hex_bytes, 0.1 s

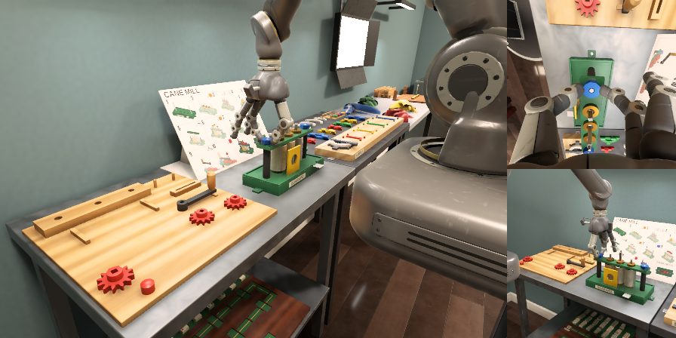R 39 228 821, -1 100 0, -79 -1 61, 25, tips 0 -25 175, 30 97 175, 0 23 177, -30 96 176. Base. Camera 384, 0 37 93, 100 0 0

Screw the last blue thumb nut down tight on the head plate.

7FE8027FA7FB80599AEE88008008008007EB809800800800800800800800800800
